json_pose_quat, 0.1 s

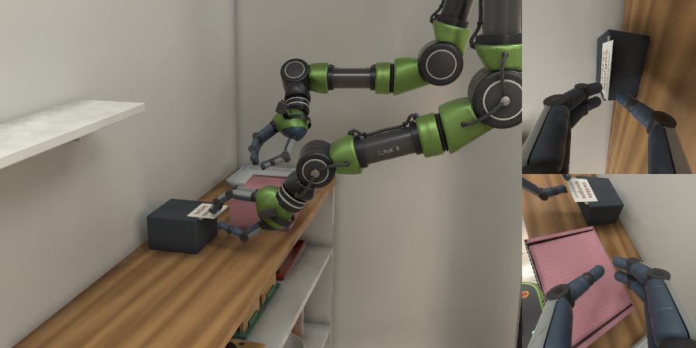R 547 -34 127, 50 55 -67, 87 -36 35, 12, tips 0 -15 145, 12 14 147, -12 14 147. L 556 231 77, 96 -7 -26, -26 2 -97, 20, tips 0 19 145, 12 -18 147, -12 -18 147. Base. Camera 124 1448 534, 26 -92 -28, -96 -27 -1
{"right": {"position": [0.547, -0.034, 0.127], "rotation": [0.068, -0.720, -0.563, -0.400], "gripper": 0.012, "thumb": [0.000, -0.015, 0.145], "index": [0.012, 0.014, 0.147], "middle": [-0.012, 0.014, 0.147]}, "left": {"position": [0.556, 0.231, 0.077], "rotation": [0.415, -0.542, 0.580, -0.445], "gripper": 0.020, "thumb": [0.000, 0.019, 0.145], "index": [0.012, -0.018, 0.147], "middle": [-0.012, -0.018, 0.147]}, "base": [0.000, 0.000, 0.000]}

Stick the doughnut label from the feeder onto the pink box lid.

{"right": {"gripper": 0.013, "middle": [-0.012, 0.015, 0.147]}, "left": {"position": [0.565, 0.230, 0.077], "rotation": [0.416, -0.541, 0.580, -0.445], "middle": [-0.012, -0.018, 0.146]}}
